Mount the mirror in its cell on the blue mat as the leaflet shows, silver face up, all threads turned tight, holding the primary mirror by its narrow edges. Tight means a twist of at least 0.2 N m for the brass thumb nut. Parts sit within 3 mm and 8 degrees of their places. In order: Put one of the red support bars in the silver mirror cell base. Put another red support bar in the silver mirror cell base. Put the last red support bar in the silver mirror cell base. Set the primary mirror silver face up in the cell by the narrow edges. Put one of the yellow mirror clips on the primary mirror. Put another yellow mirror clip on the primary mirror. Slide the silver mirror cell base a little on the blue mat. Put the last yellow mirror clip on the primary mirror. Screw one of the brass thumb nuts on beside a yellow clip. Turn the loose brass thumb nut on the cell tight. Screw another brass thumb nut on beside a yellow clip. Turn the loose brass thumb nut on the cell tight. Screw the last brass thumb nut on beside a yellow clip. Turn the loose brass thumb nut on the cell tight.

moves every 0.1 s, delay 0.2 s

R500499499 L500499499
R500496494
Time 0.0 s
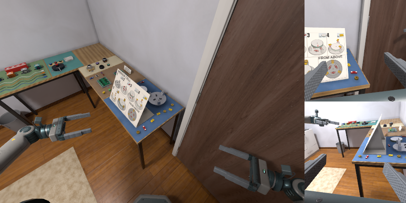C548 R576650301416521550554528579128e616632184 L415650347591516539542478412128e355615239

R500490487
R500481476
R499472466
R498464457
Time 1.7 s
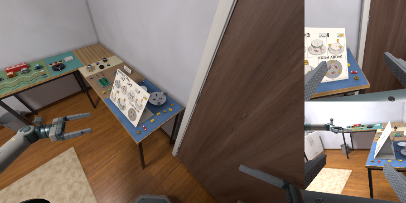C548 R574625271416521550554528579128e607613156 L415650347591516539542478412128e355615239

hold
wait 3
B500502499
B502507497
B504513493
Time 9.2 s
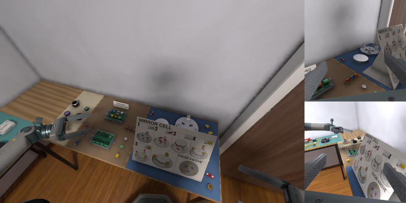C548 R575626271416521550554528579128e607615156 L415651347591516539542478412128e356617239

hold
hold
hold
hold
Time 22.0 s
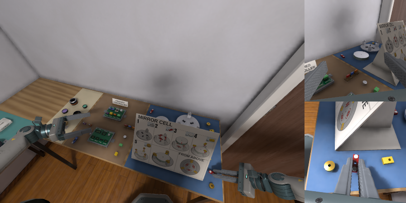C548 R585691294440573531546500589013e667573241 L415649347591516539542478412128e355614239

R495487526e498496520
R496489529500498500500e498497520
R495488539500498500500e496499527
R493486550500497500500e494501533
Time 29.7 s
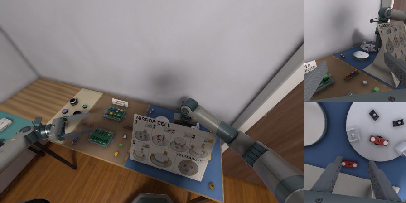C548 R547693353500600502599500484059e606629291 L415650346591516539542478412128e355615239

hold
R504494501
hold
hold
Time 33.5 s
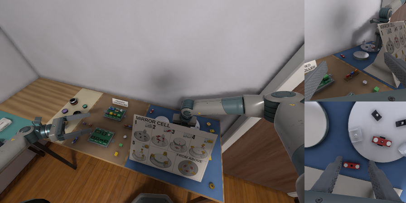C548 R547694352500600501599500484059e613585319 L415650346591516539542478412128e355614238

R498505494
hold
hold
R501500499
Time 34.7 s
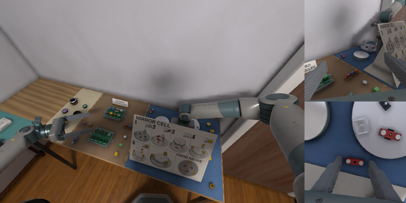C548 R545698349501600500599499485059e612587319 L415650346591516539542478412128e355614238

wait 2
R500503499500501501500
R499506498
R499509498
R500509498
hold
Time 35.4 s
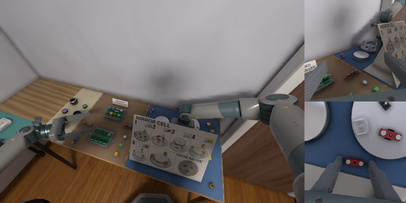C548 R545699349500600500599500484059e612588318 L415650346591516539542478412128e355614238

R501503499500500500460
R500500499500500500460
R500500499500500500460
R500500499500500500490
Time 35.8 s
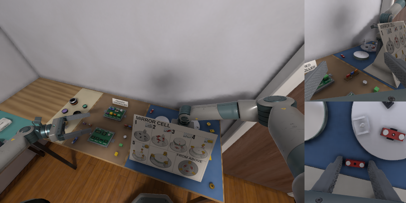C548 R545701349500600500599500484041e611589318 L415650346591516539542478412128e355614238

R501498499500500500490
R501492499500500500490
R501484500
R502472501500506500500
R505463503500513501500e512480501
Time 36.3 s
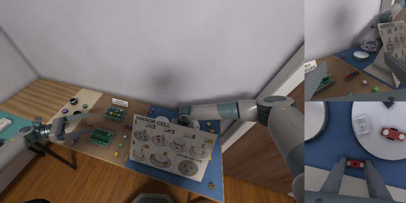C548 R545700349500600500599500484041e612588318 L415650346591516539542478412128e355614238

R515460512500525500500e517478498
R527463521500536500500e519480495
R538474532500546500500e519487492
R545486538500552500500e516494491
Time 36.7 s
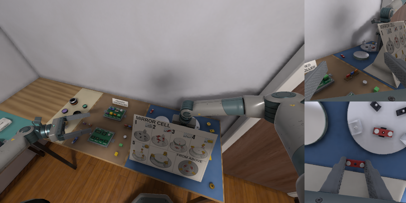C548 R548689351500600500595500467041e617582318 L415649346591516539542478412128e355614238

R548497541500554500500
R548504541500553500500
R544510538500546500500
R537516532501536500500
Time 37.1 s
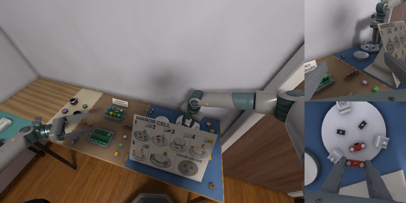C548 R561685364499600499561500421041e621581315 L415650346591516539542478412128e355614238

R525520521501524499500
R514521511501514499500
R506515503
R502508500
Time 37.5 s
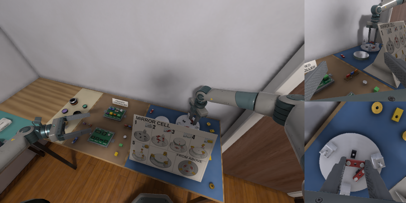C548 R572690374499600499526500403041e620585314 L415650346591516539542478412128e355614237

hold
hold
hold
hold
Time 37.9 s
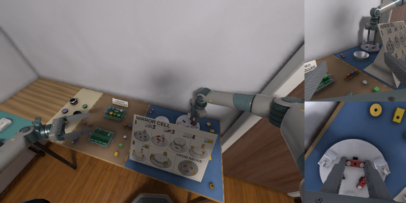C548 R573693375500600500522500403041e619587314 L415650346591516539542478412128e355614238

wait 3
R500499499
hold
hold
R500500499499500504500
R500501499499500507500
R501502499499500508500
R501503500499500508500
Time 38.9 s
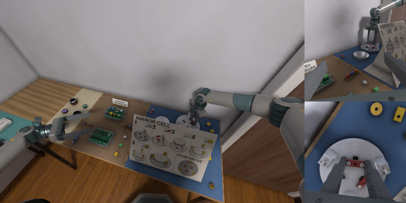C548 R573693375497600499522500403041e620587314 L415650346591516539542478412128e355614238

R501504499
R500505499
R501504499500500502500
R502502499500500501500
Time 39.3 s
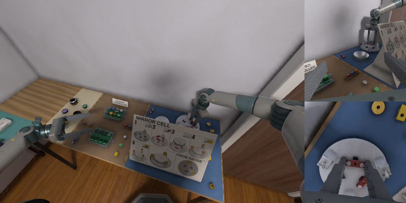C548 R573695375490600498522500403041e621589312 L415650346591516539542478412128e355614238

R502501499501500498500
R501501499502500495500
R500501499502500492500
R500501500502500492500
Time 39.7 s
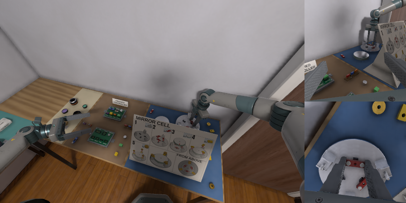C548 R573696375492600499523501403041e621589312 L415650346591516539542478412128e355614238

hold
hold
hold
hold
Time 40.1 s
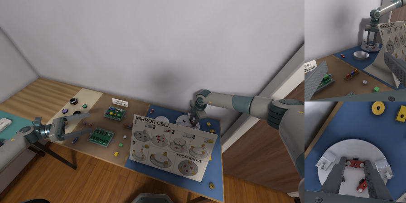C548 R573696375499600500523501403041e619589314 L415650346591516539542478412128e355614237

R500499499500500500511
hold
hold
R501499499
R501498498
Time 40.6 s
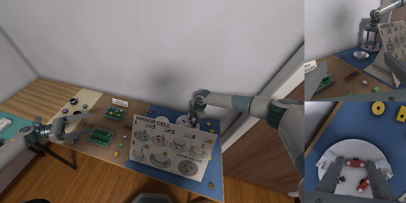C548 R573696375499600500523501403052e619589314 L415650346591516539542478412128e355614238

R501490498
R499482498500499500500e503489503
R492475499501490498500e499483508
R484473499501479495500
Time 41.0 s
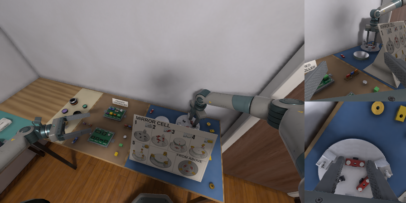C548 R573694375499600500523501403052e619587314 L415650346591516539542478412128e355614237

R476477500503468493500
R471483500504461492500
R470489500506458492500
R471493500507457492500
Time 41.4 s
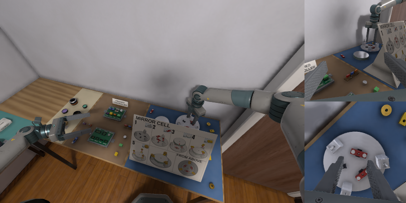C548 R566686375505600504550501413052e617582318 L415650346591516539542478412128e355614238

R472495501508457493500
R474496501508457494500e489492509
R474496501509457495500
R475495502509457496500
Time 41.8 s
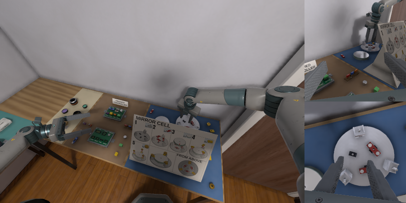C548 R556685375508598515585501448052e613579321 L415650346591516539542478412128e355614238

R475496501510457498500
R475496502510457499500e503494500
R476497502510457500500e505493499
R475496503510457501500e505493499
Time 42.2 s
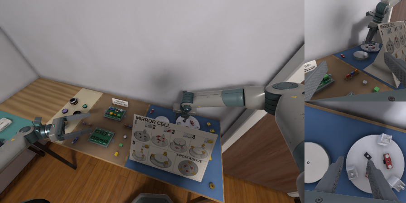C548 R548683376501596529600500494052e613577322 L415650346591516539542478412128e355614238

R474497503510457503500e505492499
R472497503510457504500e504491500
R471497505509457506500e498489504
R469498506508458506500e490485509
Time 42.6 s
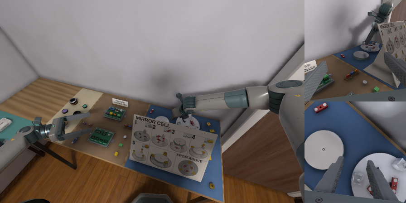C548 R539683377483592536591500542052e614574322 L415650346591516539542478412128e355614238

R468499509507463506500e483487512
R466500511506467506500e474489516
R463502517505475505500e465497518
R456504527503484503500e456511518
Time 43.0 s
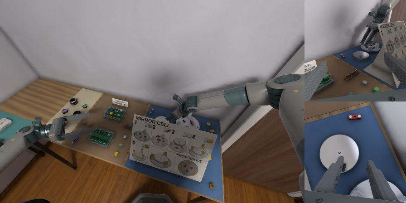C548 R529683380463588531564501577052e610570325 L415650346591516539542478412128e355614238

R450508536502492502506
R448514542
R451518544
R456520543
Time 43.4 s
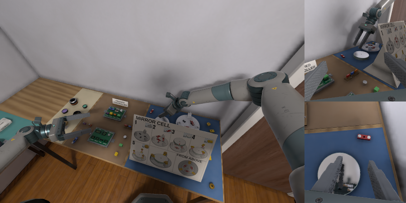C548 R513686390456586527552500585058e595575330 L415650346591516539542478412128e355614237

R463520537
R474521526
R484518515
R494513506
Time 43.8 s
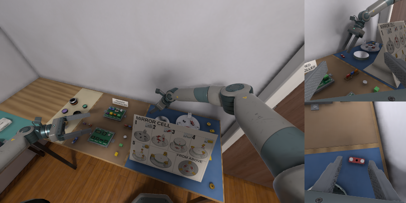C548 R500692404455585526552501586058e577589330 L415650346591516539542478412128e355614237

hold
hold
hold
hold
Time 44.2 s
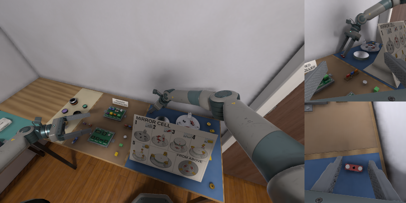C548 R498696406455585527552500585058e572593329 L415650346591516539542478412128e355614237

hold
hold
R500498498
hold
R501498498
R501498498
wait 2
R501502498
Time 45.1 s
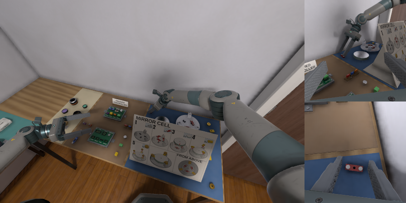C548 R498696405456585527552500585058e572593329 L415650346591516539542478412128e355614237

R501507498500501499500
R501510497
R501510498
hold
R501502499
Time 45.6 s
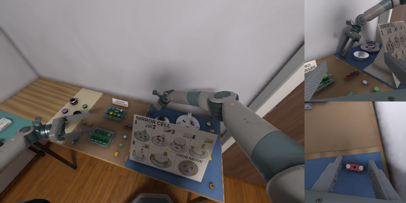C548 R498698405456586527553500585058e571595328 L415650346591516539542478412128e355614237

hold
hold
R501499498500500500460
R501499498500500500460
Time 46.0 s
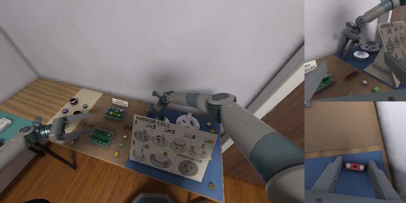C548 R498699405457586527553500585058e570596328 L415650346591516539542478412128e355614237

R501499498500500500460
R501499499500500500490
R501497499500500500490
R502491498500500500490
R505483497
R516477493500501500500
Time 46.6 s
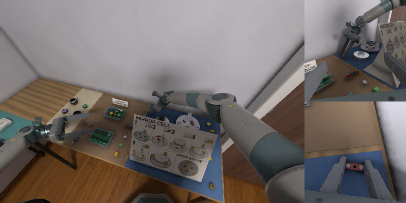C548 R498699405457586527553500585041e570596328 L415650346591516539542478412128e355614237

R529477487500502500500
R544481479500504500500
R555485474500506501500
R562489471500508501500
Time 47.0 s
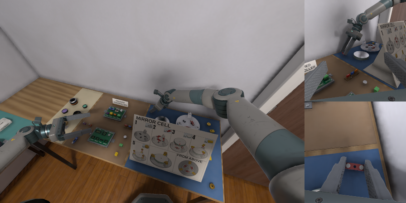C548 R504693403457586528554499584041e582586330 L415650346591516539542478412128e356614237

R564492470499509501500e560479486
R564493469499509500500e560486481
R564494469499510500500e561493475
R564494470500510500500e559496471
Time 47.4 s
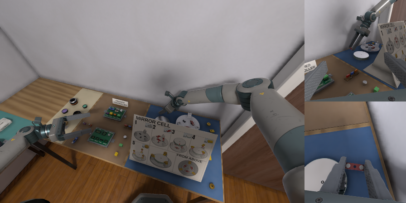C548 R523690395459586532562500579041e602578327 L415650346591516539542478412128e355614237

R563495471500509500500e556498468
R559497472500508500500e550498468
R553500475500506500500
R540504481500504500500
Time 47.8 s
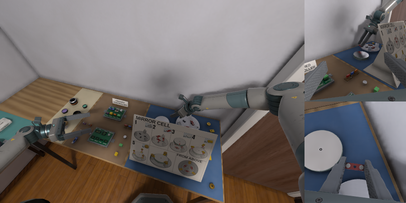C548 R544688386463586536570499572041e621576317 L415649346591516539542478412128e355614237

R527508487
R514508493500501500500
hold
hold
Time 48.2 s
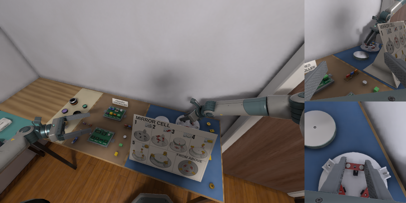C548 R557689380465586538573500568041e629577311 L415649346591516539542478412128e355614238

hold
R501499499
hold
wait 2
R501499500
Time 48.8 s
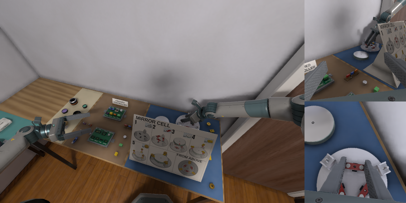C548 R558691380465586538573500568041e629578310 L415649346591516539542478412128e355614238

hold
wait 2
R500502500497500498500
R500504500495500496500e487495512
R500505500494500495500e485497513
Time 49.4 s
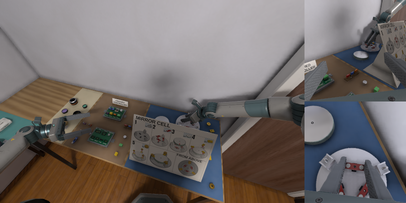C548 R558691380466586537573500568041e629577311 L415649346591516539542478412128e355614238

R500505499494500495500e488501509
R500505499e491503506
R500505498498500498500
R500504499
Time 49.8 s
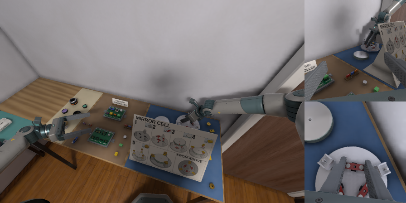C548 R558693381470590532573500568041e625577314 L415649346591516539542478412128e355614237

R500502500
R500501500502500502500
R500501499504500504500
R500501499506500506500
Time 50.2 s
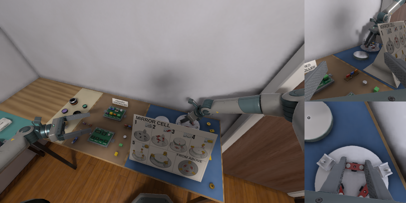C548 R558694381471590531573500568041e624577314 L415649346591516539542478412128e355614238

R501501498506500505500
R501500498504500504500
hold
hold
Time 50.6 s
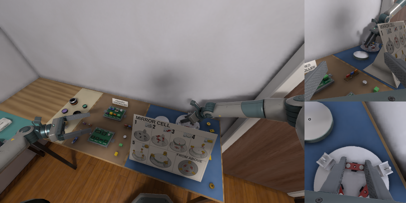C548 R558694381466586537573500568041e628581310 L415649346591516539542478412128e355614238

hold
R500500499500500500511
hold
R500500499
hold
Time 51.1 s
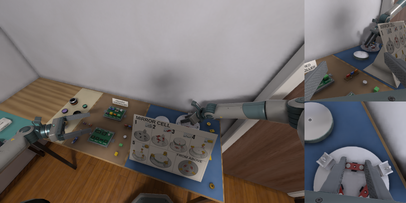C548 R558694381465586537573500568052e628581310 L415649346591516539542478412128e355614238

R500498499
R500491498
R500481499
R497468499501499500500e507479501
R491459498501497501500
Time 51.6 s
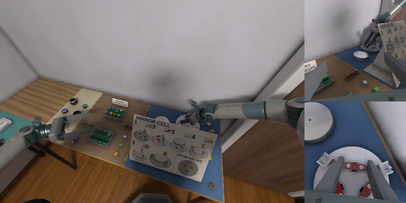C548 R558693380465586537573500568052e629580310 L415649346591516539542478412128e355614238

R473460496502494502500
R455466495502491503519
R438480494503489503500e477499519
R431493494503488503540e469508522
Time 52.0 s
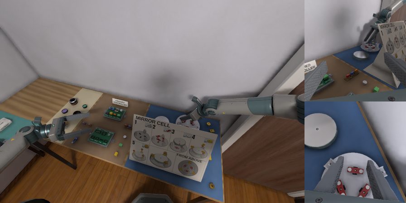C548 R553681380463585537571500571053e630574311 L415649346591516539542478412128e355614238

R429505494503488504536e463516523
R431513494503489504528e460522521
R441523495503490504500
R454530495502492503500
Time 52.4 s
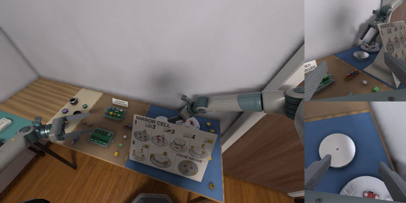C548 R531679378455582534561500579121e620577317 L415650346591516539542478412128e355614238

R473534496501495502500
R487529497501497502500
R497519499
hold
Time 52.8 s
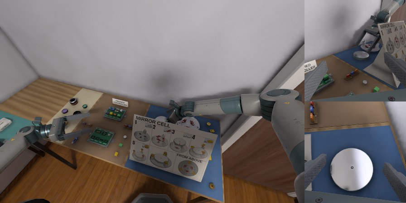C548 R517689377450581532554500584128e610586320 L415650346591516539542478412128e355614237

hold
hold
hold
R501506498
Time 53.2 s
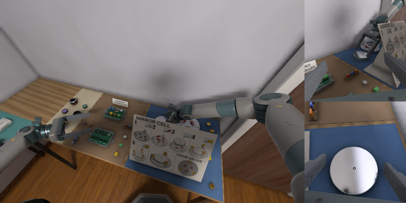C548 R516693377449580532553500585128e609588320 L415650346591516539542478412128e355614238

R502513498
R502517498
R501515499
R501509499
